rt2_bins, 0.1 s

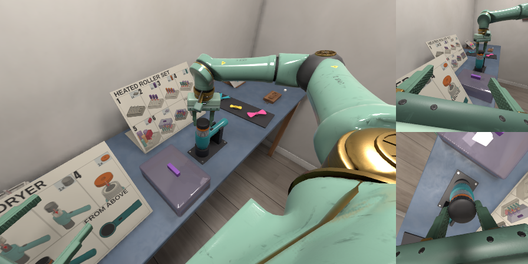R 460 -373 191, 0 1 -100, 63 77 0, 50. L 349 83 291, 51 -85 -13, -85 -48 -23, 110. Base. Camera 99 -51 625, 54 -45 -71, -64 -77 0

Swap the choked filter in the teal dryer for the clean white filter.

0 128 128 128 128 128 152 162 128 128 128 128 128 128 0 128 128 128
